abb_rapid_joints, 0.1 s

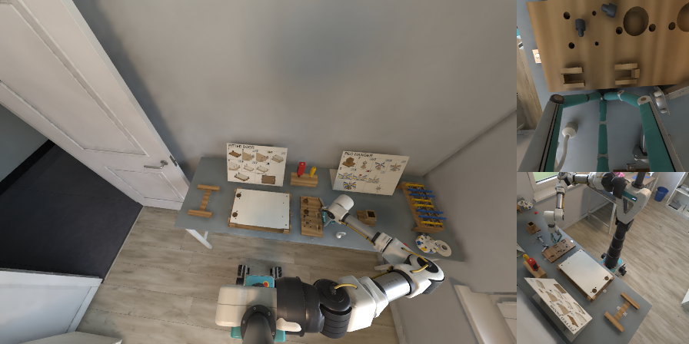R joints 51 74 -77 114 70 -72 79, 443 -419 862, -1 0 -100, 79 -61 -1, 7, tips 0 -11 199, 8 5 199, -9 5 198. Torso joints 469. Base. Camera 48 -7 1983, 57 4 -82, 6 -100 -1
MoveAbsJ [50.8,74.2,-77.0,113.8,69.8,-71.9,79.1], vmax, fine, tool0;
g_MoveTo 7.4;
Set_thumb [0.0,-11.3,198.8];
Set_index [7.9,4.8,198.6];
Set_middle [-8.5,4.8,198.4];
Set_torso [469.0];
Set_base [0.0,0.0,0.0];

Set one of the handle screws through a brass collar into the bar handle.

g_MoveTo 6.2;
Set_thumb [0.0,-10.2,199.0];
Set_index [7.7,5.0,198.5];
Set_middle [-7.7,4.3,198.1];
Set_base [0.0,-0.2,0.0];
